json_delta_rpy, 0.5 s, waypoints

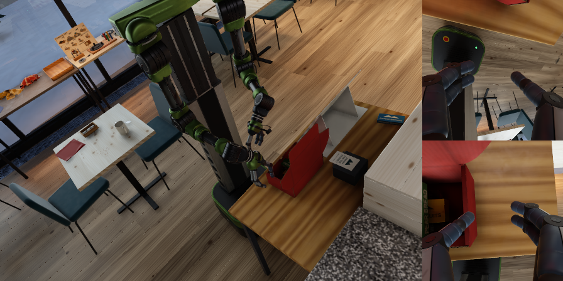R 517 -110 944, 48 2 -87, 15 -99 6, 55, tips 0 -37 145, 12 35 147, -12 36 146. L 339 -21 988, -3 -30 -95, 28 -92 28, 55, tips 0 37 145, 12 -35 146, -12 -35 146. Base. Camera 1295 -563 2102, -70 25 -66, 56 77 -30

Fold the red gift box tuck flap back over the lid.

{"right": {"position": {"x": 25.8, "y": 33.6, "z": -48.4}, "rotation": {"roll": 4.3, "pitch": -5.4, "yaw": 4.2}, "thumb": {"thumb_x": 0.0, "thumb_y": -0.8, "thumb_z": 0.2}, "index": {"index_x": 0.0, "index_y": 0.2, "index_z": 0.0}, "middle": {"middle_x": 0.0, "middle_y": 0.6, "middle_z": 0.2}}, "left": {"position": {"x": 11.1, "y": 4.7, "z": 3.5}, "rotation": {"roll": 3.0, "pitch": -4.5, "yaw": -4.1}, "grip": 0.44, "thumb": {"thumb_x": 0.0, "thumb_y": 0.3, "thumb_z": 0.0}, "index": {"index_x": 0.0, "index_y": -0.8, "index_z": 0.0}, "middle": {"middle_x": 0.0, "middle_y": -0.4, "middle_z": 0.0}}, "base": {"forward": -0.2, "left": -0.2, "turn_left": 0.0}}
